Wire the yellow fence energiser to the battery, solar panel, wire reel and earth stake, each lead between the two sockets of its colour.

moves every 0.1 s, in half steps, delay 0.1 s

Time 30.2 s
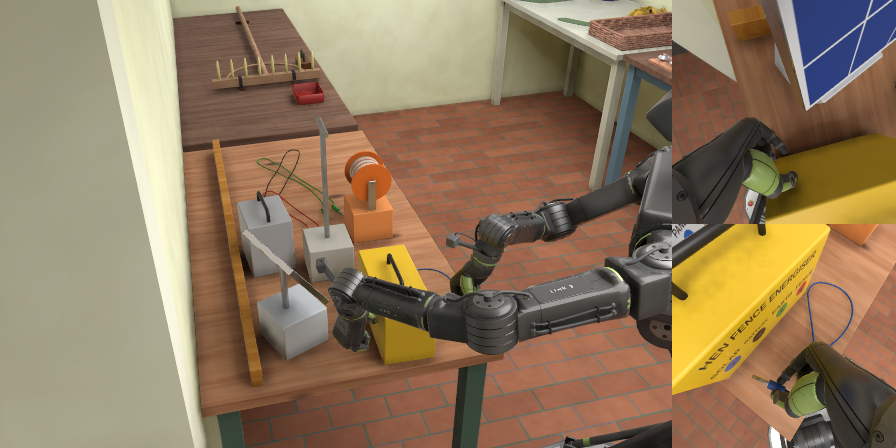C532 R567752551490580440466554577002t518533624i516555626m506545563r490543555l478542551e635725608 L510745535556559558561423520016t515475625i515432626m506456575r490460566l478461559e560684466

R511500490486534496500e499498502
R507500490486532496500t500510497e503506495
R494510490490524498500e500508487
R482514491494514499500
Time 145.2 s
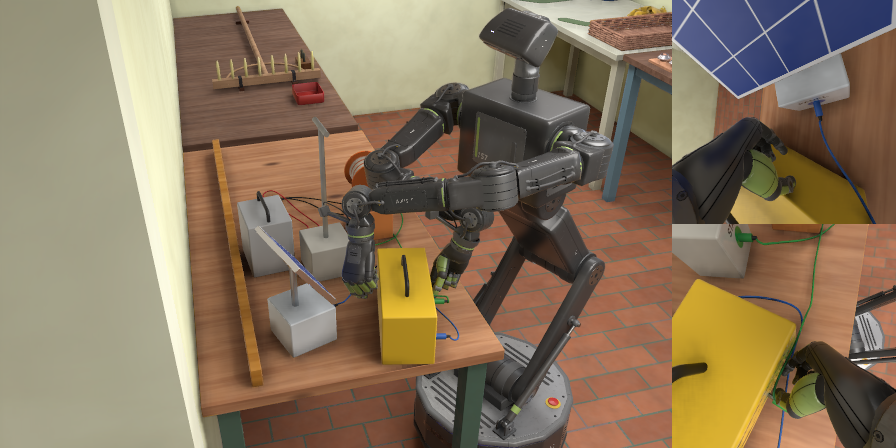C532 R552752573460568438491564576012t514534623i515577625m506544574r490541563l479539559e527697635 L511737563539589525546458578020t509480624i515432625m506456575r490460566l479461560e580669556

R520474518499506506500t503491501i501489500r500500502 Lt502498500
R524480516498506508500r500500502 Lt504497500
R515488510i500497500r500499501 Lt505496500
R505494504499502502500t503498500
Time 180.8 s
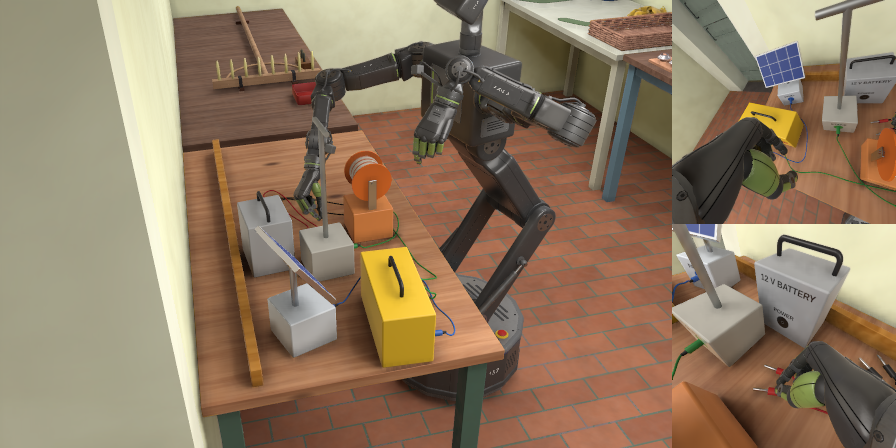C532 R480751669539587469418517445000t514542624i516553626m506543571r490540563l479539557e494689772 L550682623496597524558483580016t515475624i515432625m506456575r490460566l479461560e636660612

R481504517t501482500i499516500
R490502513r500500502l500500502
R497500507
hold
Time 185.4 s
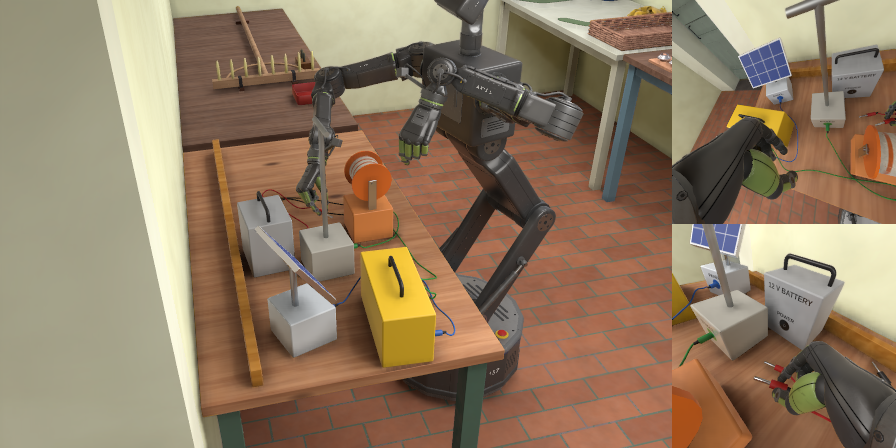C532 R482748676533587465418508443001t516535624i516559626m507545563r490542556l478542551e493690783 L539687631508596527563474573016t515475624i515432625m506456575r490460566l479461560e622654612

R502486547506534487500t502511497i501488496 L412526560504518486500e395466516
R505488546505534485500 L412524560503518488500e396472524
R508486544505534485500t501513496 L414522559502520490500e395482530
R515490543504534486500t501512496i502489496 L415526562502524492500e398494533
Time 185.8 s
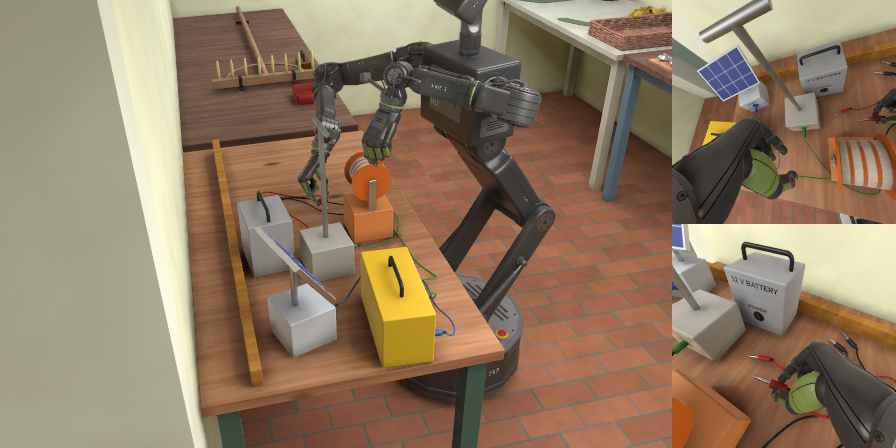C532 R482746685533585460409518463001t517535625i516558626m507545563r490543556l478542551e492689789 L522692642520594527569467564016t515475624i515432625m506456575r490460566l479461560e604648615

R521490541502534486500t501513496i502488496 L420532562501528494500e403504536
R528492540502534486500t501511496i502489496 L433538557504532495500e418514532
R537494535502534486500 L447542552505534498500
R547494531502534486500t501512496i502488496 L459544545504536500500
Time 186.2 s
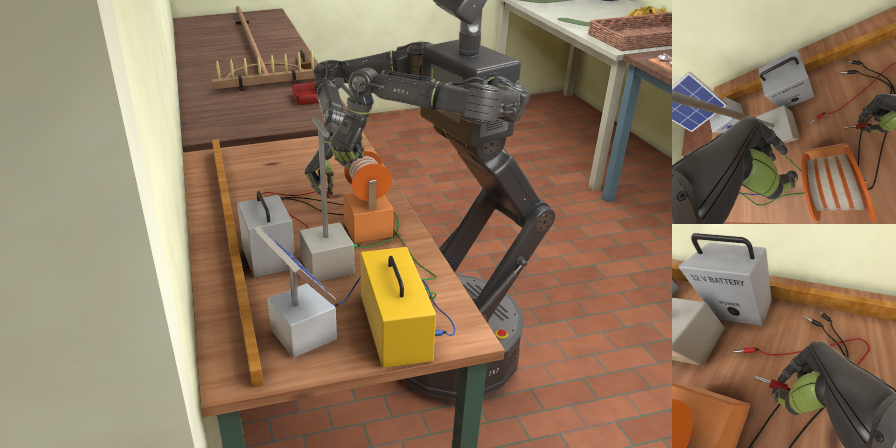C532 R487744693530583453405528488001t517535624i516558626m507545563r490543556l478542551e493689795 L506700654531592524579461547016t515475624i515432625m506456575r490460566l479461560e584649622

R556496527502532486500t501515495i502485495 L469544538506536501500
R566498525501532485500t501513496i502488496 L475542535506536501500
R572498521501534485500t502515496i503485495 L480542533506536501500
R577498519501534485500t502517494i503483493 L482544529508536502500
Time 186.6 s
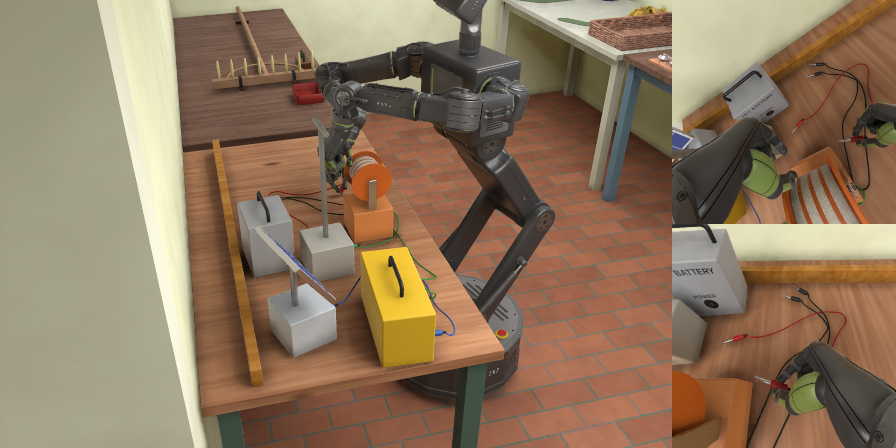C532 R499744699527580446409539512001t516535624i516558626m507545563r490543556l478542551e493691796 L499710663538591518589459521016t515475624i515432625m506456575r490460566l479461560e574655626

R583500517499534484500t502519493i503481492e501518474 L482548525508534502500
R583502517497534483500t502521492i503479491e503522470 L485548522509534500500
R583504517496534485500t502523491i504477490 L487550518509536500500
R581502516496534485500 L489552515512536499500
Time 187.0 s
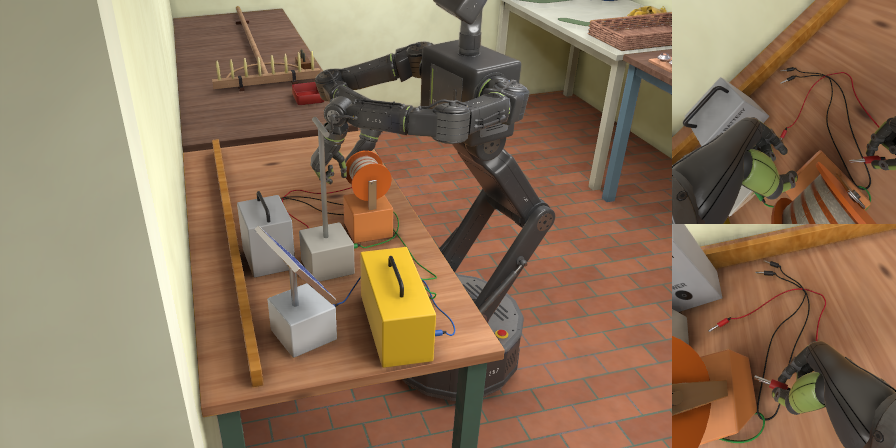C532 R517744703521576439420550534001t517536625i516558626m507545563r490543556l478542551e494696791 L495721668542590513591458494016t515475624i515432625m506456575r490460566l479461560e568663628

R576502512496534485500t502520493i503480492 L489552510512534499500e476542517
R571504505493534486500t502513496i501487495m500501499 L491554505511534496500e474542523
R563504497493534488500t502511496i502489496r500500499e514528447 L492556503511536496500e471544528
R556504489493534488500e509506438 L492558503512536494500
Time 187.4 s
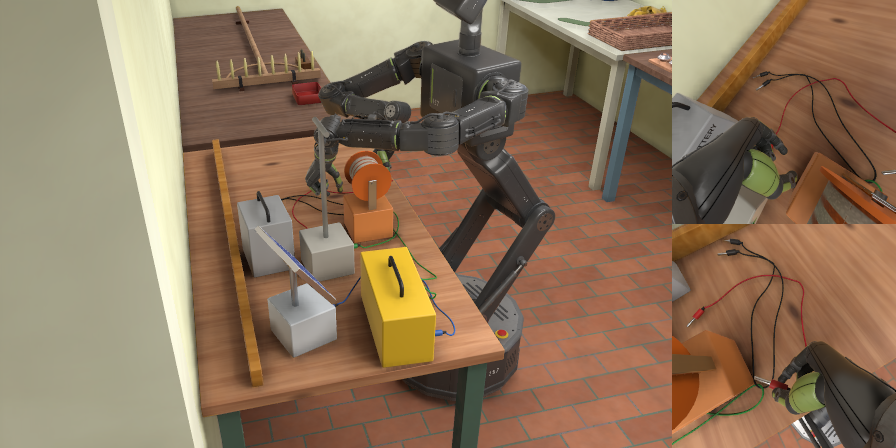C532 R532745704512571431437559550001t517535625i516558626m507545563r490543556l478542551e497704782 L492733669548588509584458467016t515475624i515432625m506456575r490460566l479461560e563673632

R549502481493534488500e504490436 L494556504512534494500
R541504473490534489500t501511497e508484433 L500558504510534494500
R538504467489534490500e515496436 L507556503507532494500
R531504462489534490500e518496438 L517540506505520498500
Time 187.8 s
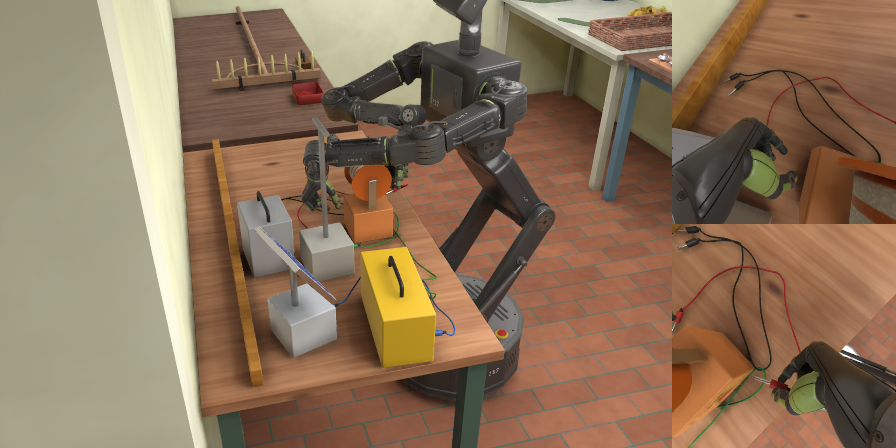C532 R542746699500566425457568560002t517535625i516558626m507546562r490543555l478542551e499704767 L491746670553585503570457443016t515475624i515432625m506456575r490460566l479461560e556683641

R528504456489534490500e522502444 L525524508503508499500
R525504452488534492500e528516449 L521510503
R526506450488534492500e538538456
R523508451487534494500e543544461
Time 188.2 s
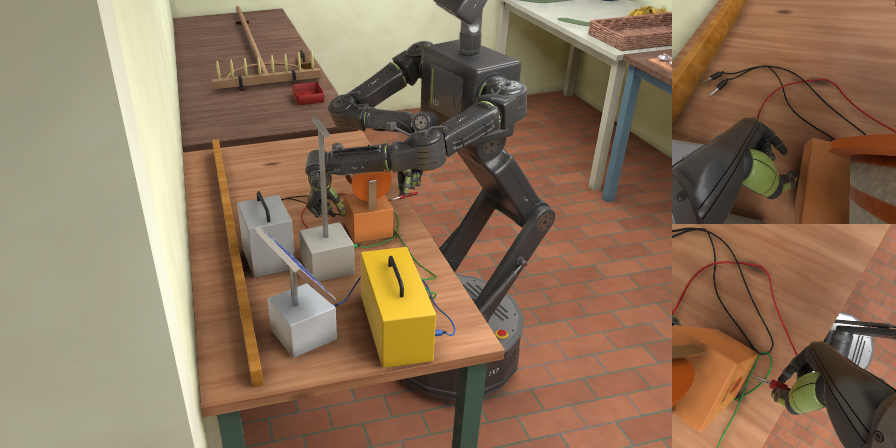C532 R547747689484560422478575562002t517535625i516558626m507546562r490543555l478542551e504705754 L495751670554584501566458438016t515475624i515432625m506456575r490460566l479461560e556687641

R518508453486532496500
R501520465488524497500
R485528480494514499500
R486520493t501512496
